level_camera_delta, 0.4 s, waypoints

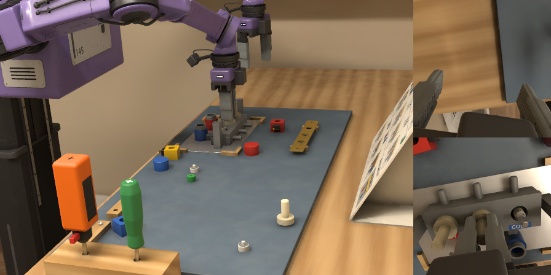R 20 490 1531, 0 100 0, -32 0 -95, 13. L 107 422 1796, 0 100 0, -62 0 -78, 94. Base. Camera 558, -2 34 94, 100 7 0

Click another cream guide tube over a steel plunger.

R500498501500500500487 L501500500 B500500500
